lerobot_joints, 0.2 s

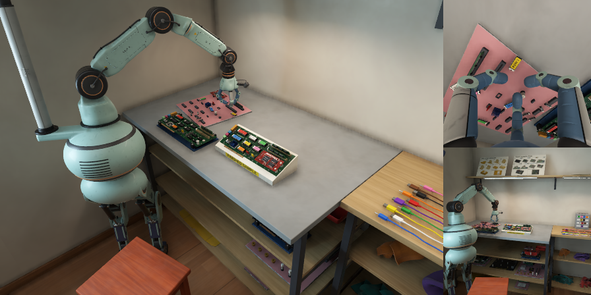R joints 70 51 77 10 49 159, 186 -572 69, 0 0 -100, -57 82 0, 30, tips 0 -26 139, 19 11 133, -19 11 132. Torso joints 281. Base. Camera -1304 -469 805, 83 -2 -55, -7 -100 -6
{"j1.pos": 70.0, "j2.pos": 51.0, "j3.pos": 77.4, "j4.pos": 9.5, "j5.pos": 49.5, "j6.pos": 159.1, "grip.pos": 21, "thumb_x.pos": 0.0, "thumb_y.pos": -26.2, "thumb_z.pos": 139.2, "index_x.pos": 18.6, "index_y.pos": 10.6, "index_z.pos": 132.6, "middle_x.pos": -18.6, "middle_y.pos": 11.0, "middle_z.pos": 132.2, "t1.pos": 280.9, "forward.pos": 0.0, "left.pos": 0.0, "turn_left.pos": 0.0}

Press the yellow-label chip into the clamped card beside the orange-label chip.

{"j1.pos": 70.0, "j2.pos": 51.0, "j3.pos": 77.3, "j4.pos": 9.5, "j5.pos": 49.5, "j6.pos": 158.9, "grip.pos": 21, "thumb_x.pos": 0.0, "thumb_y.pos": -26.1, "thumb_z.pos": 139.2, "index_x.pos": 18.9, "index_y.pos": 10.7, "index_z.pos": 132.7, "middle_x.pos": -18.2, "middle_y.pos": 10.9, "middle_z.pos": 132.3, "t1.pos": 280.9, "forward.pos": 0.0, "left.pos": 0.0, "turn_left.pos": 0.0}
